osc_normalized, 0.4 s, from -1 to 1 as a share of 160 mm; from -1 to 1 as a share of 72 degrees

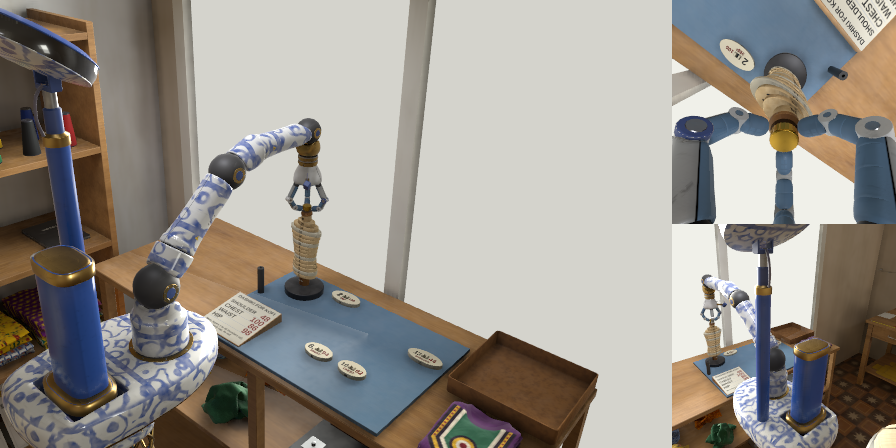R 634 25 1157, 0 0 -100, -19 98 -1, 32, tips 0 -25 132, 20 12 132, -20 12 132. Base. Camera -711 -1166 1960, 71 56 -43, 64 -77 4

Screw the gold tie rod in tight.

[0.001, 0.003, -0.015, 0.000, 0.000, 0.000, 0.52, 0.000, 0.000, 0.000, 0.000, 0.000, 0.000, 0.000, 0.000, 0.000, 0.000, 0.000, 0.000]
